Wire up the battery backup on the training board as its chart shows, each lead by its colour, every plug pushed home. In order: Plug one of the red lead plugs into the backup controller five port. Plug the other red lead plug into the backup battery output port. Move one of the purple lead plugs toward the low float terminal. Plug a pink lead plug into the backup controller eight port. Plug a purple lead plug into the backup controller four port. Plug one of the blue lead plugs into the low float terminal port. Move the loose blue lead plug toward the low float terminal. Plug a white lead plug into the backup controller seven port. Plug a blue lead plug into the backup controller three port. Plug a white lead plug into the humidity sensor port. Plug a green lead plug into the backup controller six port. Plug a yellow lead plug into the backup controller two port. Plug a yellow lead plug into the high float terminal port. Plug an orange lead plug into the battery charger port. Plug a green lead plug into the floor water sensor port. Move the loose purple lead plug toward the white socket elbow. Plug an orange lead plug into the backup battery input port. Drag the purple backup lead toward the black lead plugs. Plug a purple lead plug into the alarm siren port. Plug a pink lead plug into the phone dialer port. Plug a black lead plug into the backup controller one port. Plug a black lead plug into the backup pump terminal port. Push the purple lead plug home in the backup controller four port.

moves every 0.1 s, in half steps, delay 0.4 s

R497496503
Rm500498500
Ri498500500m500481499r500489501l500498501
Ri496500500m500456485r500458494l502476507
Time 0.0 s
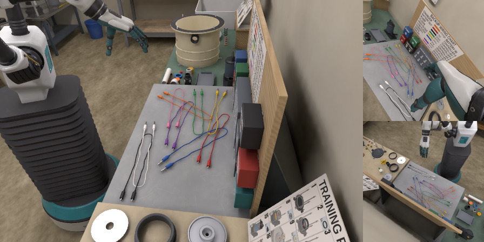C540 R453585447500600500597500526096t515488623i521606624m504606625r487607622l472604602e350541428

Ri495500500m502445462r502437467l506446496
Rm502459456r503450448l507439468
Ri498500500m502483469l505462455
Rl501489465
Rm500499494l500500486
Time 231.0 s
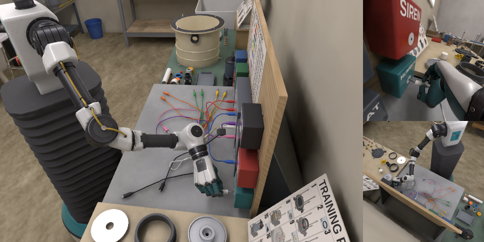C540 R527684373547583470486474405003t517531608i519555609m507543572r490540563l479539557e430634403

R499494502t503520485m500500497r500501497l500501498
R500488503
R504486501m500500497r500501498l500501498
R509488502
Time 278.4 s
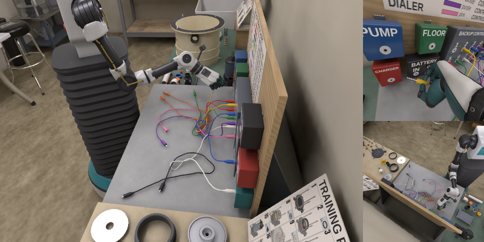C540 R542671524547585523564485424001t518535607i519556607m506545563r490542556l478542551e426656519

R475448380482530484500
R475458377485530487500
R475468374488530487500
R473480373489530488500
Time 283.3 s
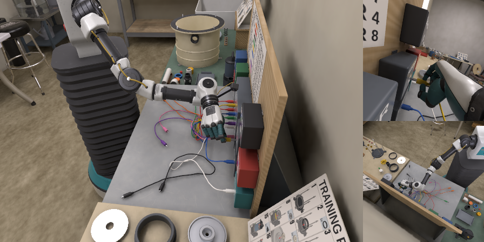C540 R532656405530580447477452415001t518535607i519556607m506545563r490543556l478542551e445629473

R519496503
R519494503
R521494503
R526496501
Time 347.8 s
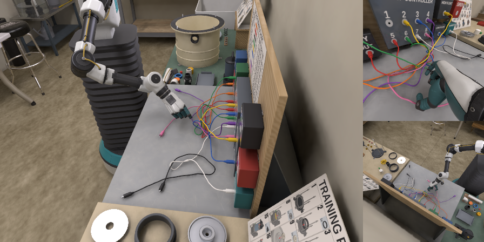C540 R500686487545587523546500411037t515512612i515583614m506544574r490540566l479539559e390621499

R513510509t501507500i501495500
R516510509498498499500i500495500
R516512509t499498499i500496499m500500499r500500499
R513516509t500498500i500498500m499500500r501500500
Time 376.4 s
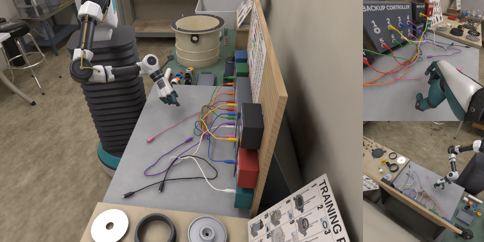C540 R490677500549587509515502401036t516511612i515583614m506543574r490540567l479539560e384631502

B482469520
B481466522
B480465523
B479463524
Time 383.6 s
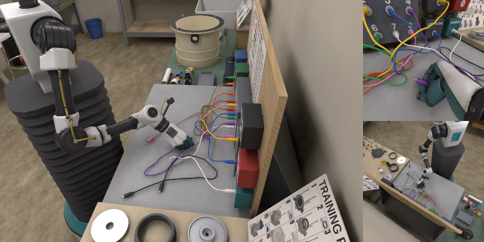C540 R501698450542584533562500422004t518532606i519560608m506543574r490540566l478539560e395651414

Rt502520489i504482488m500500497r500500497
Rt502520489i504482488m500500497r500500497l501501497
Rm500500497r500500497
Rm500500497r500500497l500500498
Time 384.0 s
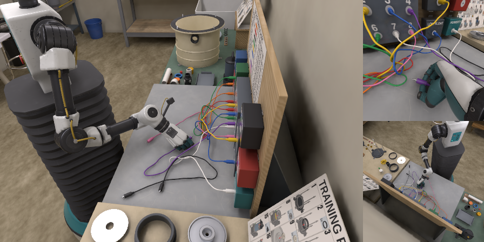C540 R501698450542584533562500422002t518533606i519557607m506543573r490540565l478539559e395651414

R500502503m500500497r500500497l500500498
R500496500
R508464488501504498500m500500497r500501497l500501498
R515424476501506496500t502518490i504483489m500500497l500501498
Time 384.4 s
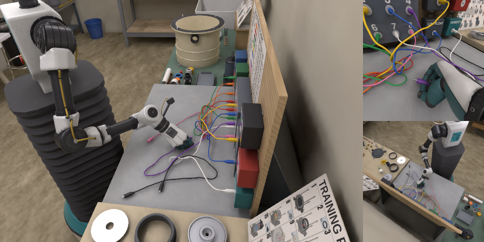C540 R501698450542585533562500422000t518534605i519556607m507543569r490540561l479540555e395651414

R519390469501508493500t502514492i503485491l500501498
R515376471500510494500t501510495i502489494m500501498r499501498l500501498
R504370480497510495500
R493370486492512493500t501513494i503487493m500501499r499501499
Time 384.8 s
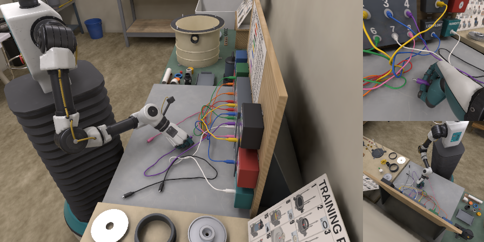C540 R502694448543584533561500421000t518535606i519557607m507544565r490541558l479541553e396650413

R477378487482516490500t501515492i503485491r500502500
R465392482474522488500t502517490i504483489
R467428468467528487500t502518489i504482487r500501500
R478462452461534484500t503519489i504481487
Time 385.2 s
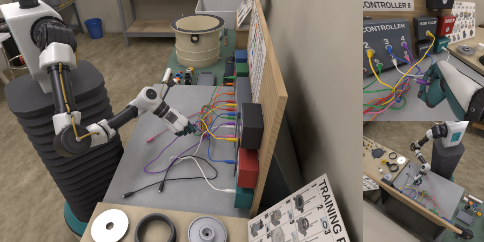C540 R504669443549582530556497417001t518534606i518557608m507544563r490542556l478542551e407636395

R503502433458540484500
R530524420456542483500
R558526413458544487500
R574512410464546492500
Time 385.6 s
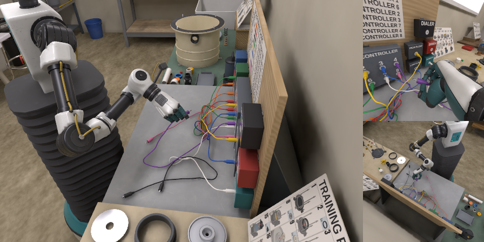C540 R499650436559580506541476412001t517535606i519557608m507545563r490543556l478542550e411634394

R571484408480542498500
R560462404493536505500
R542456409505526504500
R534460413511520502500
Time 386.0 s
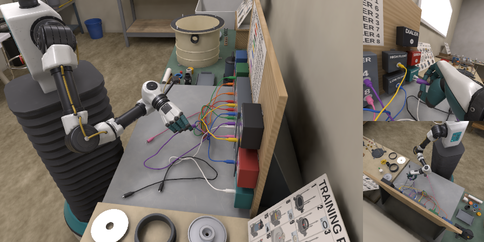C540 R506654418562570466511449415001t518535606i519556608m507545563r490543556l478542550e411643405

R526474416514514499500
R527488417513510498500
R527516417510508501500
R527538420509506502500
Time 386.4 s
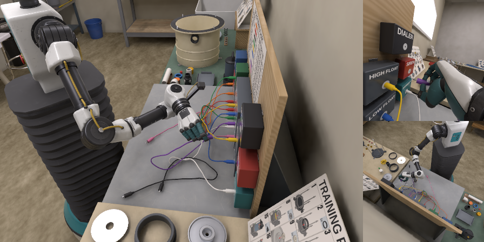C540 R518648398552570450493446416001t518535606i519556608m507545563r490543556l478542550e426634401

R522548439503504503500
R516540466499502504500
R506526490
hold
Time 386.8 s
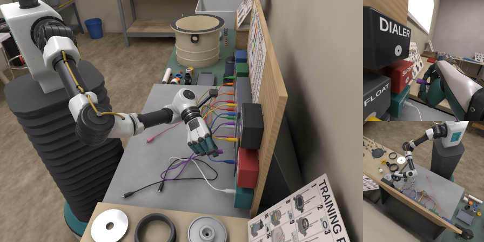C540 R524649380549574453487453413001t518535606i519556608m507545563r490543556l478542550e434613388

Rt503518490i504483488
Rt502513493i503486492m500501499r500500499
Rt501509496i502490495
Rt501508496i502491495
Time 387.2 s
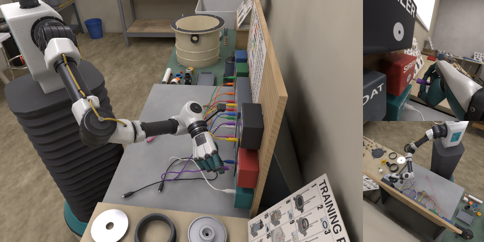C540 R527656373546575453486453413001t518535606i519556608m507545563r490543556l478542550e433619392

R502496501500502503500
R506496502501508508500t501509496m500499501
R509494502502512513500
R509494502502514513500
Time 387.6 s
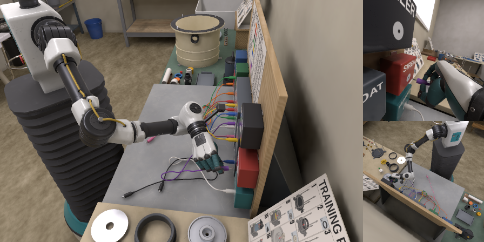C540 R527656373546575453486453413002t518534606i519557608m507546562r490543555l478542550e433620392

R510494501502512510500
R507498501500506506500
R504496501
R503496500
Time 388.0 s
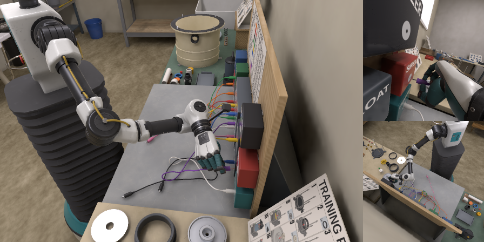C540 R528656373539578451484453413002t518534606i519557608m507545563r490543555l478542550e435623396

R504494501
R506496500
R504496501
Rt501510495i502489493
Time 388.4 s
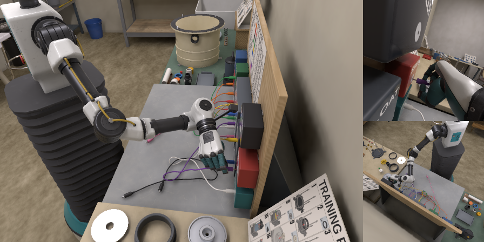C540 R529656373534580450483453414002t518534606i519557608m507545563r490543555l478542550e438627401

Rt501512494i502487492
Rt502514493i502485491
R500496503t502516491i501484489
Rt502517491i503483489
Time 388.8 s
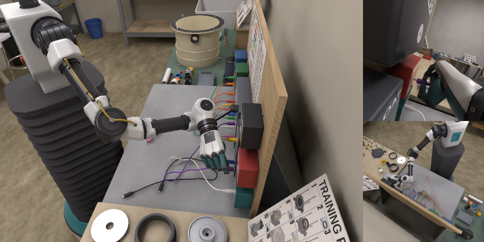C540 R530656373534579450483453414002t518534606i519557608m507545563r490543555l478542550e439627402

R497496503
hold
hold
hold
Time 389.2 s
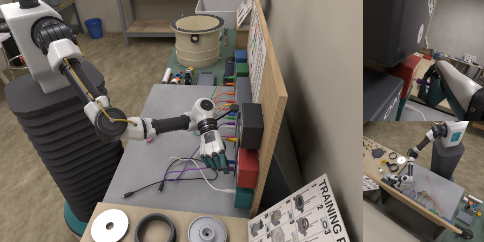C540 R530656373534579450483453414001t518534606i519556608m507545563r490543555l478542550e439627402

R500496506t502515493i503486491m500501499
R502496507t501510495i502489494r500501499l500501500
R506496505t501509496i502491495
R510496504t501511494i502489493r499500500
R514496502t502513493i503486491m500500501l500499501
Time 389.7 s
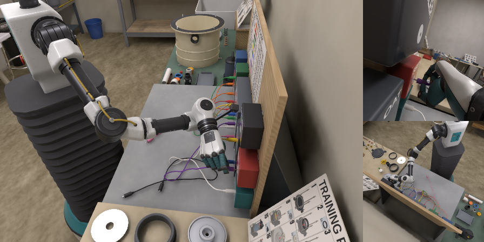C540 R530656373534579450483453414001t518534606i519556608m507545563r490543555l478542550e439627402

R517496499t502515492i503485490r500499501
R518496500t502517491i504483489
R521496500t503518490i504481488l501500500
R523496501t504519490i504481487
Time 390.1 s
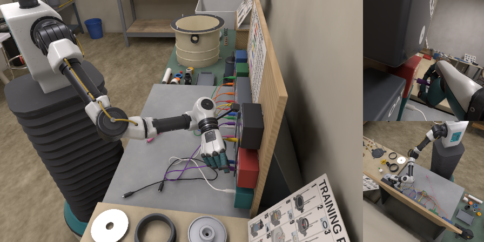C540 R531656373534579450482453414002t518534606i518557608m507546562r490544555l478543550e440628404

R526496501
hold
Rt504518490i504481488
hold
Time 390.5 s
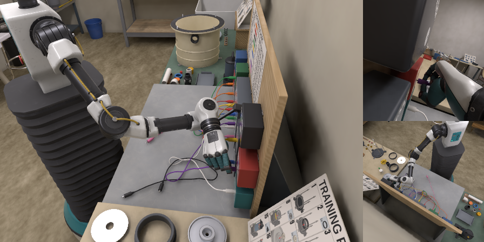C540 R533656373534579449482453414001t516535605i519557607m507546563r490543556l478542551e441629406

hold
R506496502t503510496i502489495
R496496502500500500500t501500500i500499500
R493496502t501497501i500501500
Rt500496500i500503499
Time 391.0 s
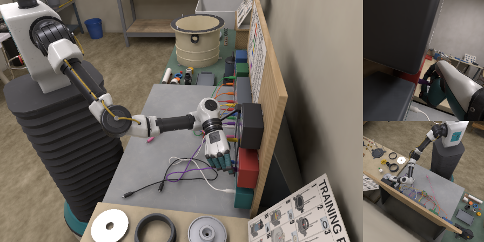C540 R534656372534579449482453414001t514535605i518557607m507546563r490543556l478542551e443629408

R492494503t500489500i499511499m500499503r500499502l500499501
R488488505t499482504i497524502m500498507r500497503l501497503
R482474514502496501500t499484506i497523505m500498507r500498506l501498505
R478462528504490501500t500488506i498512505m500499507r500499504
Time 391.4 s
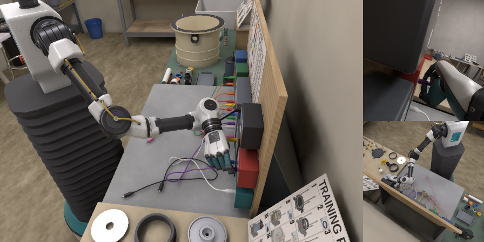C540 R534656373534579450482453414003t514534606i518559608m507546563r490543556l478542551e442628407

R480454557509478502500t501494503m500500505l500500502
R486450583514466505500i500498501r500500502l500500503
R493452608517460507500
R498454623518456510500r500500502l500500503
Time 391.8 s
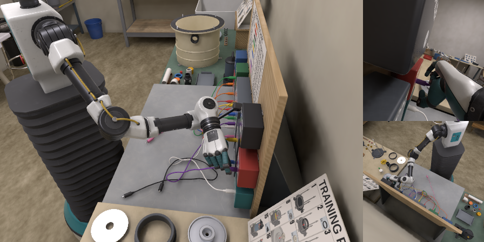C540 R532654374534580450483453413030t514517609i515581611m507544569r490540559l479539554e440627403

R504458632517454515500r500500502
R508462630515454516500r500500502
R513468628515456516500r500500502l501500501
R514468627511454515500
